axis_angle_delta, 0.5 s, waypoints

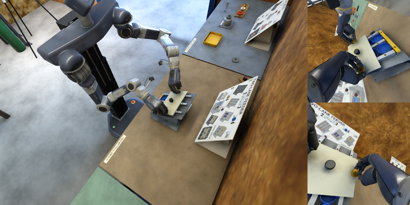R 541 -94 144, 51 -1 -86, 84 -24 49, 0, tips 5 44 120, 25 60 126, 7 51 122, -10 43 56, -22 42 51. L 543 85 145, 50 -1 -86, -11 99 -7, 13, tips 25 -31 124, 25 -63 127, 4 -54 124, -10 -43 56, -22 -42 51. Base. Camera 811 -484 1008, -35 41 -84, 84 53 -10

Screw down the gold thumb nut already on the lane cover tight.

right position: -1.4 0.8 2.0; rotation: 0.02 0.47 0.88 0.9; gripper: 3.4; thumb: 1.4 -2.6 0.5; index: -0.1 0.8 0.0; middle: -0.1 1.8 0.3; ring: 0.0 -0.1 0.8; little: 0.1 -0.2 0.7
left position: -1.5 0.0 1.8; rotation: 0.50 0.11 -0.86 0.8; gripper: 2.4; thumb: -0.1 0.7 0.0; index: 0.1 -0.7 -0.1; middle: 0.0 -0.8 0.0; ring: 0.0 0.0 0.0; little: 0.1 0.1 0.0
base: 0.0 0.0 0.1
